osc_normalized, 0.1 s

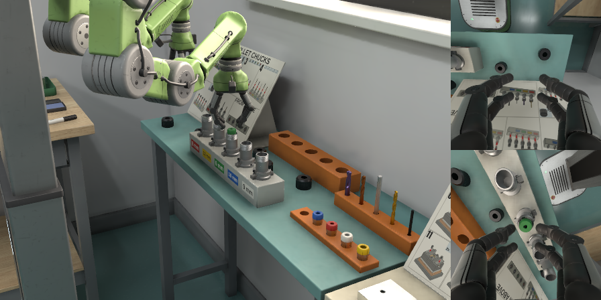R 430 58 148, 1 0 -100, -92 38 -1, 33, tips 18 -24 146, 18 24 147, -18 23 146, -18 -23 147. L 442 423 187, 1 0 -100, 0 100 0, 42, tips 18 29 146, 18 -29 147, -18 -29 146, -18 29 146. Base. Camera -199 -1179 655, 41 83 -39, 89 -45 -1

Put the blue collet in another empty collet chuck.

[0.012, -0.093, 0.047, 0.000, 0.000, 0.000, 0.49, 0.000, 0.000, 0.000, 0.000, 0.000, 0.000, 0.000, 0.000, 0.000, 0.000, 0.000, 0.000, 0.000, 0.000, 0.000, 0.000, 0.000, 0.000, 0.34, 0.000, 0.000, 0.000, 0.000, 0.000, 0.000, 0.000, 0.000, 0.000, 0.000, 0.000, 0.000, 0.000, 0.000, 0.000]
